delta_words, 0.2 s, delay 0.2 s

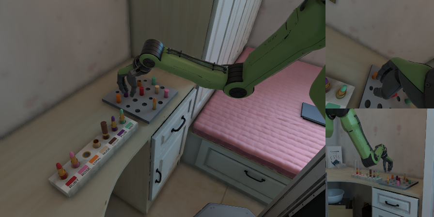R -101 492 635, 0 100 -1, -75 0 67, 24, tips 15 28 124, 24 66 125, 6 66 125, -10 40 64. Camera 601, 4 67 74, 100 -6 0

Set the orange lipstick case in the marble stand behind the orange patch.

R right 20 down 2 away 126 cw 24 open 1t500499500i500500500m500501500r500501502
